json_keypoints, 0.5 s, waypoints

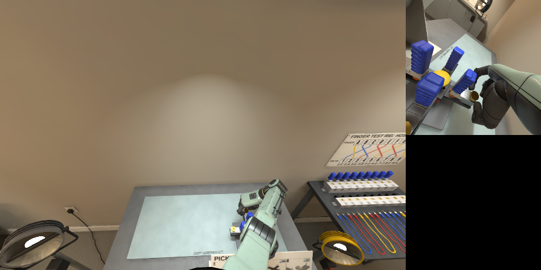R 570 -227 110, 0 1 -100, 3 100 1, 8, tips 8 37 128, 38 75 131, 8 53 89, -13 50 79. Base. Camera 117 6 1010, 80 5 -60, 7 -100 0
{"arm": {"points": [569.7, -227.2, 229.5, 569.6, -240.5, 109.4, 570.4, -212.6, 109.6], "thumb": [7.8, 37.0, 128.3], "index": [37.9, 74.7, 130.9], "middle": [8.3, 53.5, 89.1], "ring": [-13.5, 49.6, 78.8]}, "base": [0.0, 0.0, 0.000]}

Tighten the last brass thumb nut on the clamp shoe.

{"arm": {"points": [569.8, -227.2, 229.7, 569.8, -236.7, 109.6, 570.4, -216.5, 109.7], "thumb": [12.4, 44.4, 126.9], "index": [32.6, 68.2, 129.5], "middle": [8.2, 53.5, 89.2], "ring": [-13.5, 49.6, 78.0]}, "base": [0.1, 0.0, 0.000]}
